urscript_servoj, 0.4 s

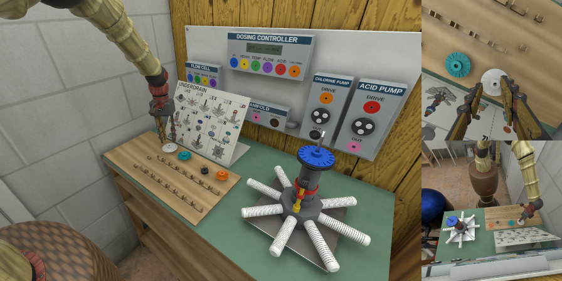R joints -15 39 30 67 -1 44 0, 694 181 84, 0 -1 -100, -28 96 -1, 36. Torso joints 289. Base. Camera 113 -348 571, 73 39 -56, 45 -89 -3
servoj([-0.2688, 0.6789, 0.5299, 1.1642, -0.0143, 0.7626, -0.0078])
rq_move(186)
set_torso([0.289])
set_base([0.000, 0.000, 0.0000])

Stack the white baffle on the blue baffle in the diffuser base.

servoj([-0.2819, 0.6971, 0.5273, 1.1484, -0.0087, 0.7521, -0.0141])
set_base([0.000, 0.000, 0.0003])
